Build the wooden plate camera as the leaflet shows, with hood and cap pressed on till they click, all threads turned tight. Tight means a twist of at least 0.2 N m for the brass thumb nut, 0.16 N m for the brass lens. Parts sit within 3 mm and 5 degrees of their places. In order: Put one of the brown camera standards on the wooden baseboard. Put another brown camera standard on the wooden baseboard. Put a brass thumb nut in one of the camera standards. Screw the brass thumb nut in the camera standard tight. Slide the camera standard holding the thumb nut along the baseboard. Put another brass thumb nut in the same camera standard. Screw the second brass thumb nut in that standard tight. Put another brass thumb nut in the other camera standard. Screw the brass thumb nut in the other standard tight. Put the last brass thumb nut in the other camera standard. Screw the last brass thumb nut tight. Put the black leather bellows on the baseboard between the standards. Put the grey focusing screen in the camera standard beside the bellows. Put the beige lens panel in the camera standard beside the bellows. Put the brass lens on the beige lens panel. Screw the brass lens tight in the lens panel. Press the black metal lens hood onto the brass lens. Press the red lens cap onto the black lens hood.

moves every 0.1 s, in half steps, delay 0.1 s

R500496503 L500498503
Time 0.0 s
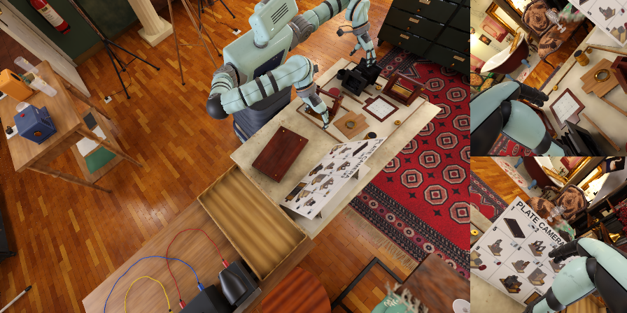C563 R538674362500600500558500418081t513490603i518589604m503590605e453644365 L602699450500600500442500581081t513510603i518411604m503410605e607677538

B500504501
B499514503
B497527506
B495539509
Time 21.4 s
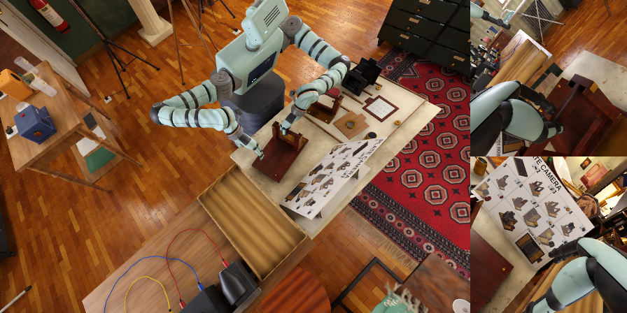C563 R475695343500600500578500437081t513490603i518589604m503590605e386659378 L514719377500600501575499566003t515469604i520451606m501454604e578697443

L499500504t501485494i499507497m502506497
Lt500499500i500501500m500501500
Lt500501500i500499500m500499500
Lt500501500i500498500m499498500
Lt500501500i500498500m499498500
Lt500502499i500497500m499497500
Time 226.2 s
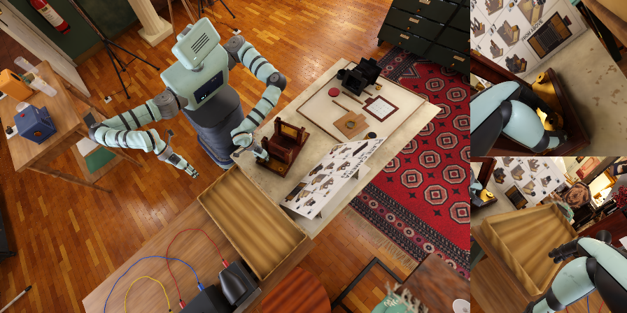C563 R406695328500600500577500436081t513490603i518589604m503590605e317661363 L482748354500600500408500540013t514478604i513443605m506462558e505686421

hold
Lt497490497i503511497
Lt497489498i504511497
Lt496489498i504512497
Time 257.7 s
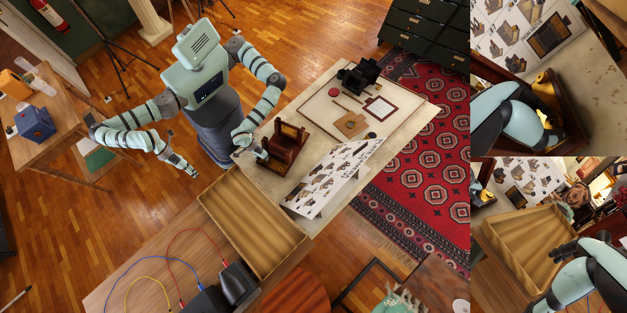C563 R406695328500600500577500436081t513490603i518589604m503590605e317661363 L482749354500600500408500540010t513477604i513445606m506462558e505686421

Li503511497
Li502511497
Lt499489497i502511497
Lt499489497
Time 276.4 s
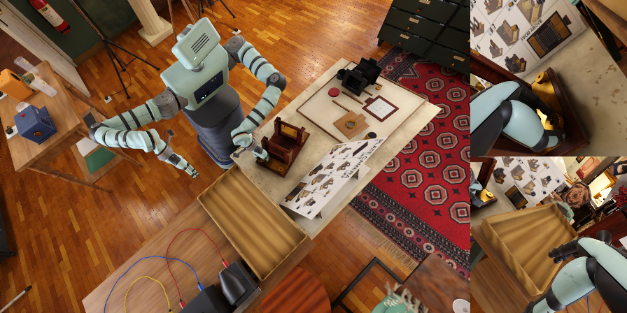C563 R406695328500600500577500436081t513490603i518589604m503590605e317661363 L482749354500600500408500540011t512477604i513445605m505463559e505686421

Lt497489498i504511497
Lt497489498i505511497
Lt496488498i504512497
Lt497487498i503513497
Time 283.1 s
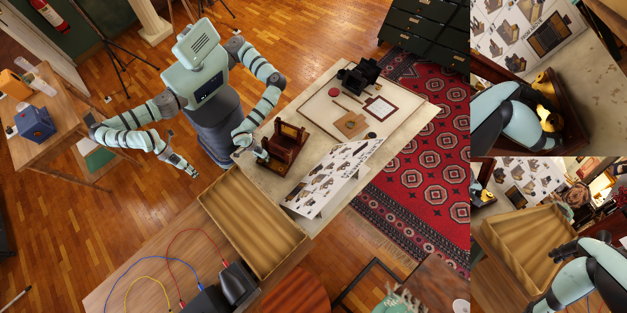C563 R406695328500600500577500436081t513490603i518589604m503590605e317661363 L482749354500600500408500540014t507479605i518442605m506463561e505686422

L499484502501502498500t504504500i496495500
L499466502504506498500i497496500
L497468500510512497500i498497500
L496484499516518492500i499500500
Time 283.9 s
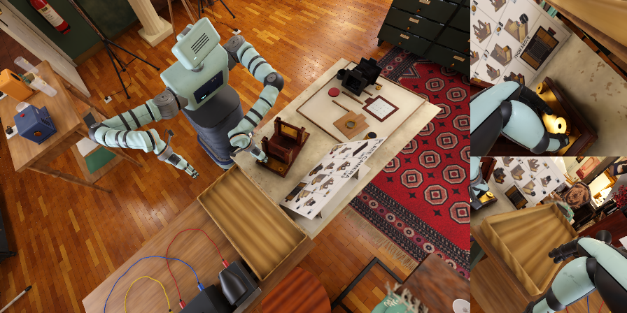C563 R406695328500600500577500436081t513490603i518589604m503590605e317661363 L481744353511598515419500558020t513484605i513437605m506464562e502683419

L496496499513518490500
L497496500509514492500
L499496502504510495500
L499496502501504498500
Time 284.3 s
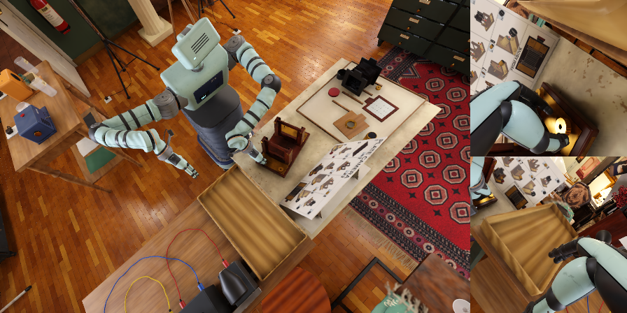C563 R406695328500600500577500436081t513490603i518589604m503590605e317661363 L480744353520596522426500567021t513484605i513437605m506464562e499683418

hold
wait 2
Lt500502500i500498500m500500502
Lt500508501i501491502m499498514
Lt500518501i504484501m498487531
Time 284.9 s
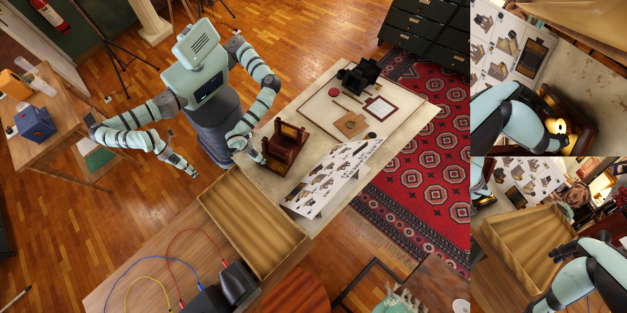C563 R406695328500600500577500436081t513490603i518589604m503590605e317661363 L480743353521595522427500569022t513484605i513436606m506464563e499684418

Lt500523499i505479499m499460539
Lt500519497i505483497m501450528
Li504490498m502464512
Lm501479501
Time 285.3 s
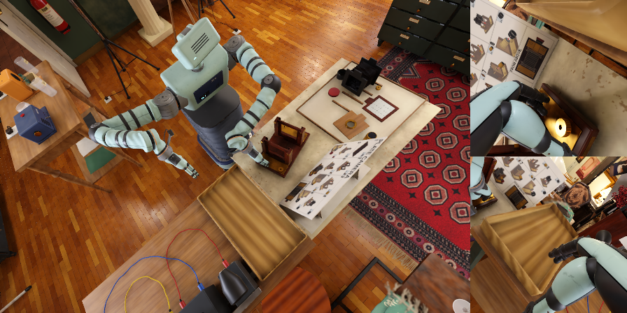C563 R406695328500600500577500436081t513490603i518589604m503590605e317661363 L480743353521595522427500569077t513507604i518413605m505423606e499684418

hold
hold
hold
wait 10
L506516509t500489501i500508501m500506500
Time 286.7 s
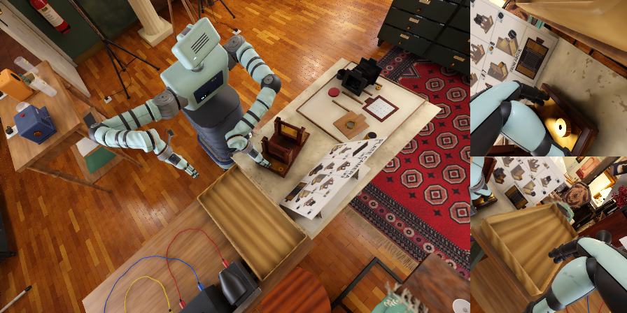C563 R406695328500600500577500436081t513490603i518589604m503590605e317661363 L480743353521595522427500569081t513511603i520411604m505410605e499684418

L509532514t500484501i500513501m500511500
L507524510t500485501i500513500m500512500
Lt500487500i500511500m500512500
Lt500487500i500511500m500512500
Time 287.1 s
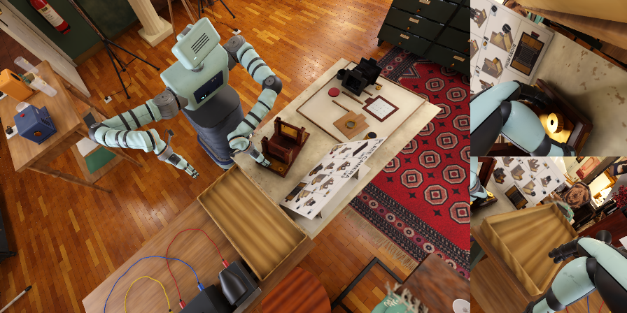C563 R406695328500600500577500436081t513490603i518589604m503590605e317661363 L482748354521595522427500569063t513497604i520423605m505420605e500686418

Lt500488500i500513500m500512500
Lt500495500i500512500m500512500
Lt500497500i500505500m500505500
Lt500498500i500505500m500505500
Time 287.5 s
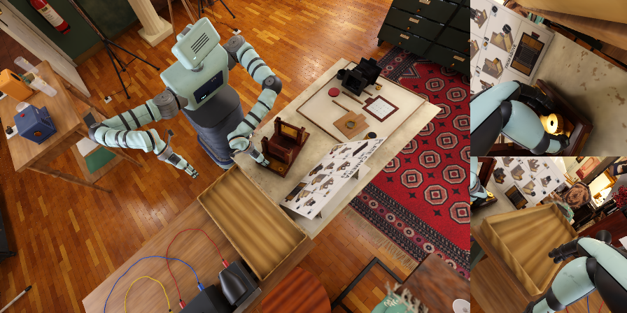C563 R406695328500600500577500436081t513490603i518589604m503590605e317661363 L481748354521595522427501569037t513484604i520434606m505434605e500686418

Li500502500m500501500
L499500504502500501500t501489498i499507499m500506498
L499500504503500500500t502475492i499515497m500512496
Lt504463483i498522493m500519492
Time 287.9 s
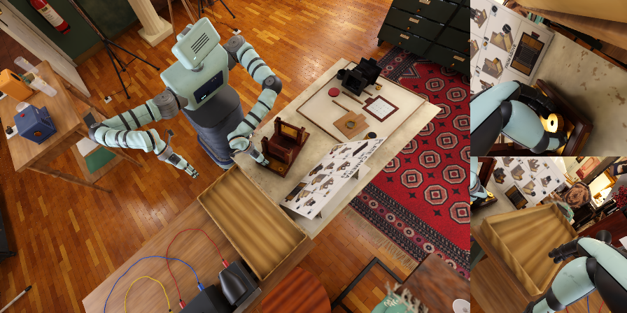C563 R406695328500600500577500436081t513490603i518589604m503590605e317661363 L482748354521595522427500569030t513481604i520437605m505439605e500686418

L500498503502500501500t504466482i498520493m500517493
Lt504466482i498518494m499518493
Li498518494
Lm499518492
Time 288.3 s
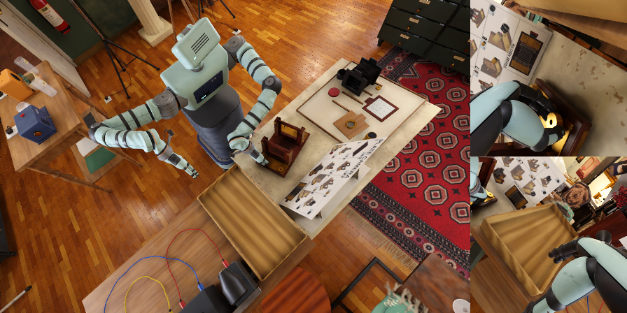C563 R406695328500600500577500436081t513490603i518589604m503590605e317661363 L481748354521595523427499569016t514474603i520445604m505444604e500686418

Lt504466481
hold
L500498503
hold
hold
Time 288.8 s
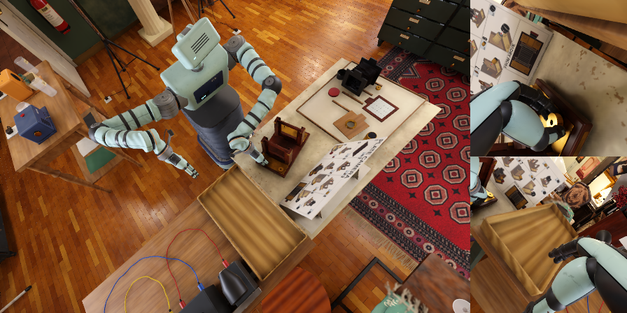C563 R406695328500600500577500436081t513490603i518589604m503590605e317661363 L481748354521595523427499569016t515474603i521445604m507445604e500686418

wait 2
L500498503500502500500
L500498503500508500500
L500498503500516500500
L499498504500522500500
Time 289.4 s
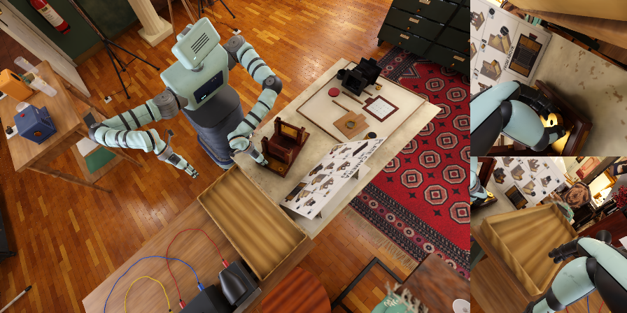C563 R406695328500600500577500436081t513490603i518589604m503590605e317661363 L481748354522595522430499572016t515474603i520446604m507445604e501686418

L499498504500526500500
L499498504500528500500
L499498504500528500500
L499498504499528502500
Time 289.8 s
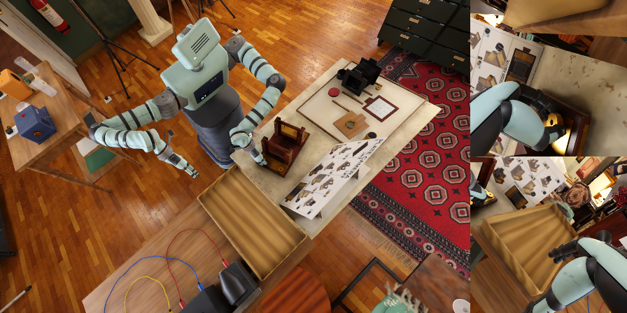C563 R406695328500600500577500436081t513490603i518589604m503590605e317661363 L481748355526595518446499584016t516473603i521445604m507445604e505687421

L499498502499526502500
L499498502500526500500
L500498503500526500500
L499498504500524500500
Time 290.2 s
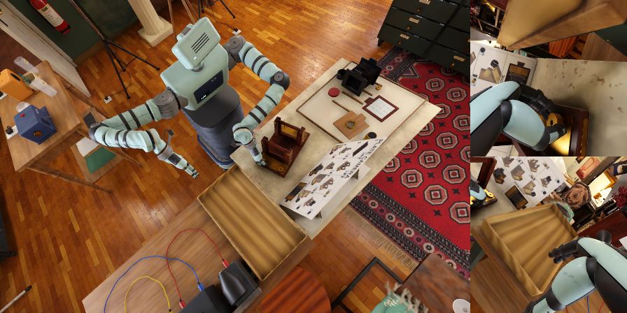C563 R406695328500600500577500436081t513490603i518589604m503590605e317661363 L481748355529595512464500593015t517473603i520446604m507445604e510689425

L500498503500520500500t500466481i497515495m498518491
L499498502
hold
hold
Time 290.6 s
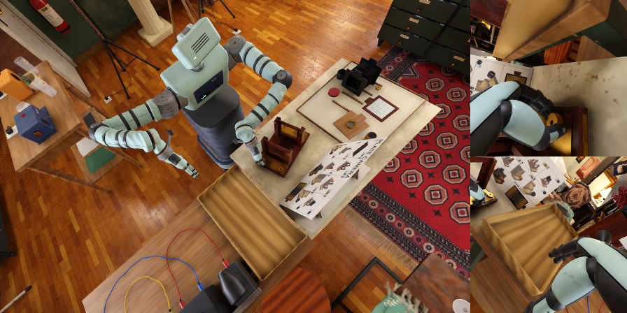C563 R406695328500600500577500436081t513490603i518589604m503590605e317661363 L481748355530595508474499597016t517473603i520445605m507445604e512689427

Lt498478491i499510497m498512495
Lt500496499i500502500m500502500
Lt500501500i500499500m501499500
Lt500501500i500498500m501498500
Lt500501500i500498500m501498500
Lt500501500i500497500m500498500
Lt500502500m500497500
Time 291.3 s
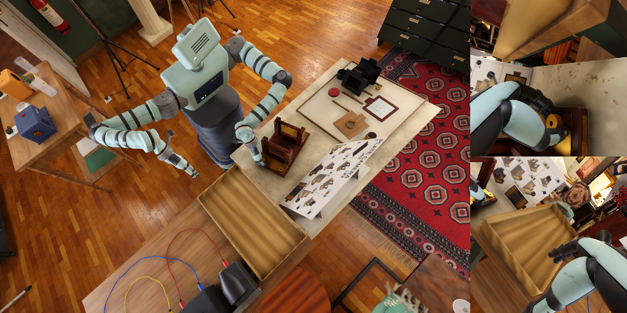C563 R406695328500600500577500436081t513490603i518589604m503590605e317661363 L481748354530595509474499597022t517477603i520442605m507441605e512689427

Lt500502500i500499500
Lm500500499
Lt499503500m500501500
Lt498503500i500499500m499500500
Lt497503501
Lt497502501
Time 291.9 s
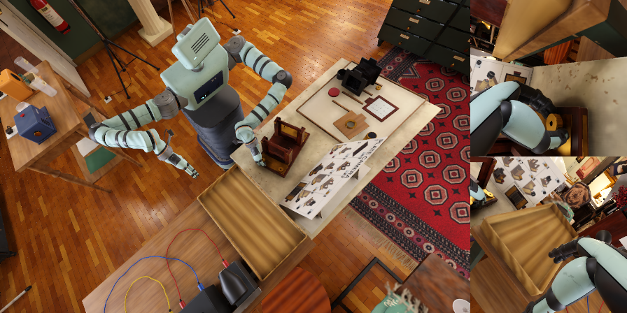C563 R406695328500600500577500436081t513490603i518589604m503590605e317661363 L481748354530595509474499597027t516480603i520441605m506440605e512689427

L498490503t498503501i500497501m500498501
L492474501500496500500i500498500
L490466500500488500500
L494478498500478500500t499501500
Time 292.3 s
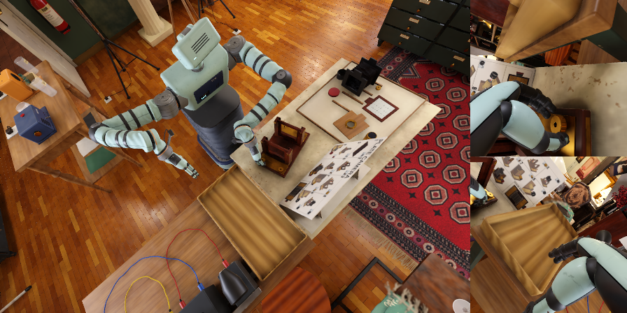C563 R406695328500600500577500436081t513490603i518589604m503590605e317661363 L480745354530595509472499596032t514483605i520439605m506438605e512688427

L498492499500470500500
L503496500500466500500
L503496500500466500500
L502496501500466500500
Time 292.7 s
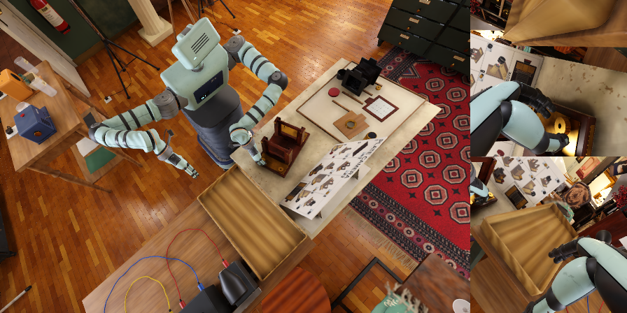C563 R406695328500600500577500436081t513490603i518589604m503590605e317661363 L480744354527595515454499589033t513483605i520438605m506438606e507686423

L502496501500468500500
L502498501498470499500
L503504502498474499500
L507520508500484500500
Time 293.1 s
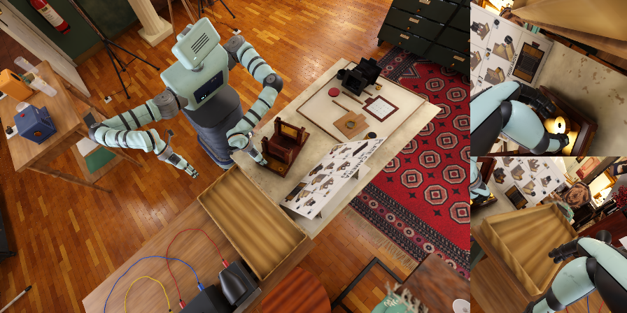C563 R406695328500600500577500436081t513490603i518589604m503590605e317661363 L480744354522595522431499573033t513484605i520438605m506438606e501684419

L507526510
L505514506
hold
hold
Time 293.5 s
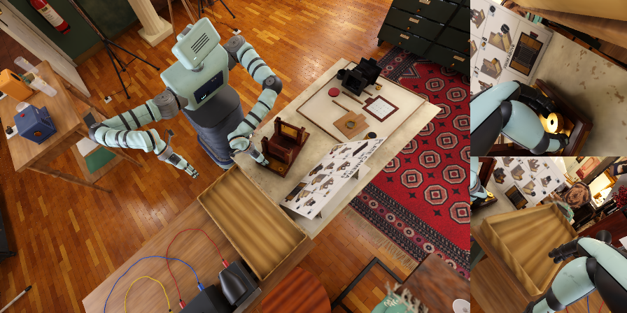C563 R406695328500600500577500436081t513490603i518589604m503590605e317661363 L482748354521595523428499569032t513484605i520439605m506438606e500686418

Li501499501
hold
L500498503500498500500i501498501
L500500503
L500500503498498499500
hold
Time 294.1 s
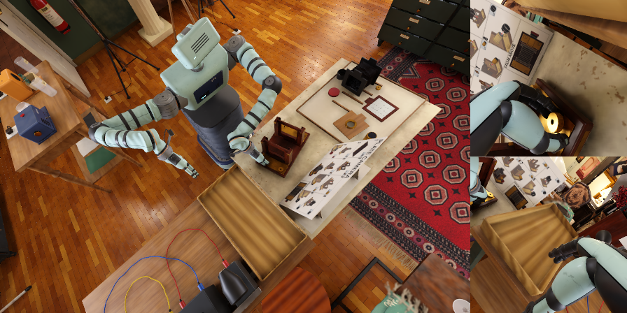C563 R406695328500600500577500436081t513490603i518589604m503590605e317661363 L481748355521595523427500569032t513484605i520439606m506438606e500686418

L500500503500500500500
R500496503 Li500497500
hold
Lt500495500i500505500m500505500
Lt500490500i500508500m500506500
Lt500490500m500506500
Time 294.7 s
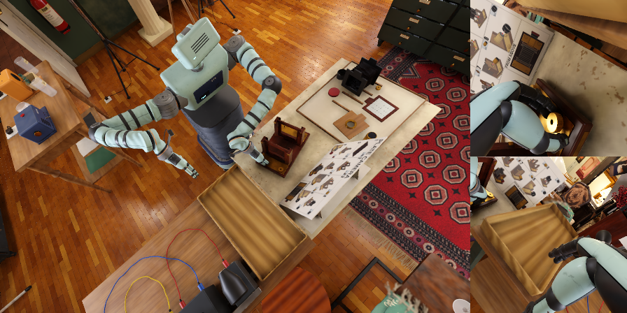C563 R406695328500600500577500436081t513490603i518589604m503590605e317661363 L481748354522595522427500569031t513483605i520439605m506439606e500686418

Lt500495500m500506500
Lt500497499i500503499m499503499
Lt502481493i499511497m499510496
Lt504467484i498518493m499516491
Lt505463479i497521492m499518490
Lt505463479i497521491m499519490
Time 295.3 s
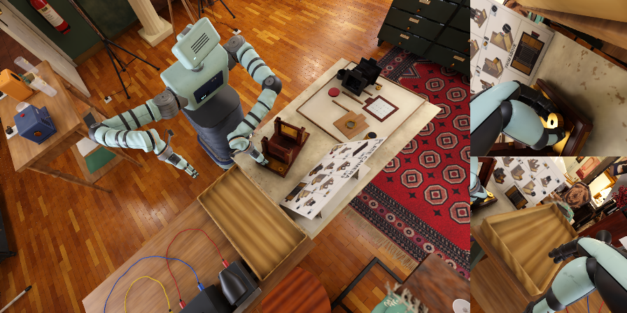C563 R406695328500600500577500436081t513490603i518589604m503590605e317661363 L482748354522595522427501569017t513474604i520445605m506445605e500686418

Li497521492
Lt505465481m499519491
Lt505466482i498518493m497517492
Lt504469485i498517494m496516493
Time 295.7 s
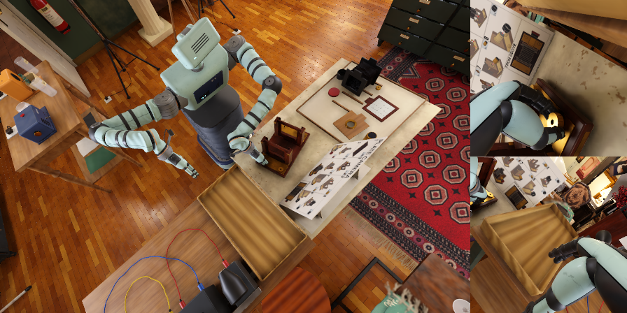C563 R406695328500600500577500436081t513490603i518589604m503590605e317661363 L482748355522595522427500568017t513475604i519445605m509446605e500686418

Lt503471487i498515495m496514494
Lt503474488i498514495m498513494
Lt503475490i498513496
Lt503476490m500512495
hold
L500500503500504500500
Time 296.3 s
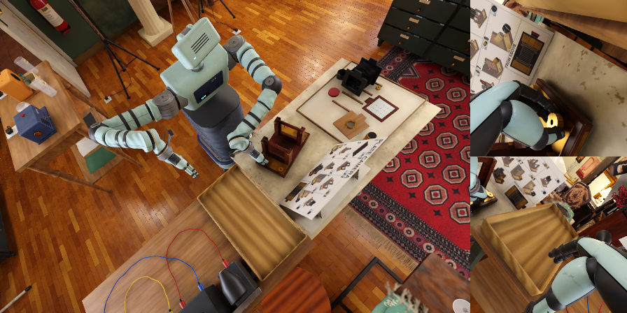C563 R406695328500600500577500436081t513490603i518589604m503590605e317661363 L481748354522595522427500569017t512474604i520445605m505445605e500686418

L500498503500510500500t504474489i498514496m499513494
L499498504502516501500
L499500504502524501500
L499500504500530500500
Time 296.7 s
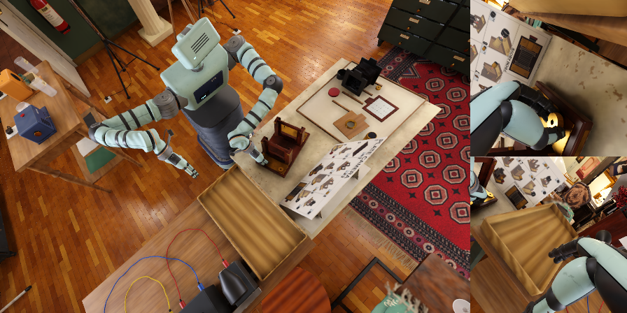C563 R406695328500600500577500436081t513490603i518589604m503590605e317661363 L481748354523595521431501572017t513474604i520445605m505446605e502687419

L499500504500530500500
L499500504500530500500t500473488i499516494m500513494
L498500503502532501500
L498500503502530501500
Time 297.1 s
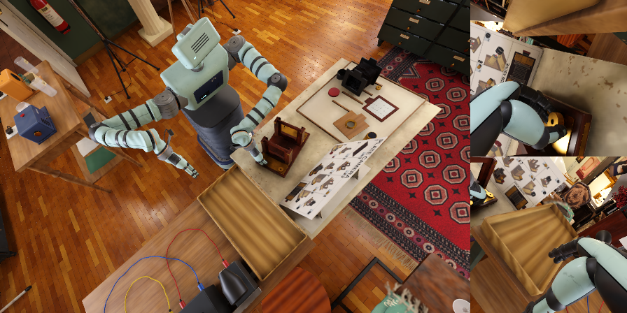C563 R406695328500600500577500436081t513490603i518589604m503590605e317661363 L482748355527595516447501585016t516474604i519444606m504447605e507688423

L498500503500528500500t498472488
L498500503500522500500
L499498502500512500500t496473488
hold
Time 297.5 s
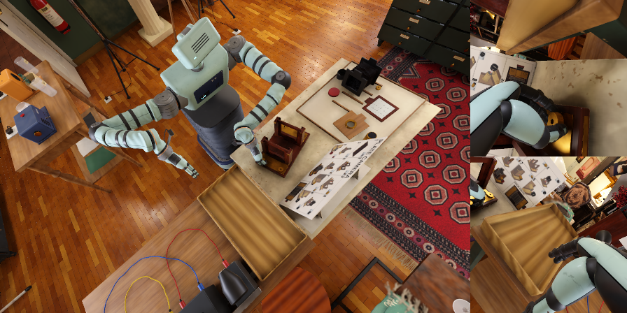C563 R406695328500600500577500436081t513490603i518589604m503590605e317661363 L482748355530595510467500595015t518473604i521444605m504447605e511689426

Lt494474488
hold
L500498503500500500500
hold
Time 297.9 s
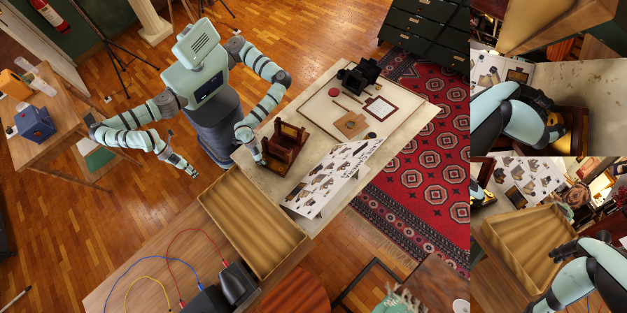C563 R406695328500600500577500436081t513490603i518589604m503590605e317661363 L482748355530595510469500595015t517473604i522445605m504447605e511689427

hold
hold
L500496503500500500500t494474488m501514493
hold
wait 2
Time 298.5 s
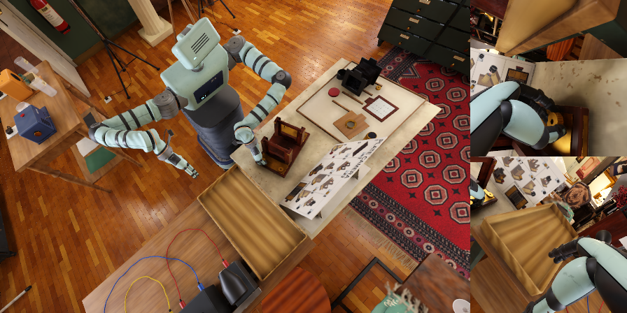C563 R406695328500600500577500436081t513490603i518589604m503590605e317661363 L482748355530595510468500595015t516473604i522445605m504446605e511689426

Lt497479492i497513496m501512494
Lt497492498i499505499m501504499
Lt500501500i500499500m499500500
Lm499499500
Lt499501500i500499500m500498500
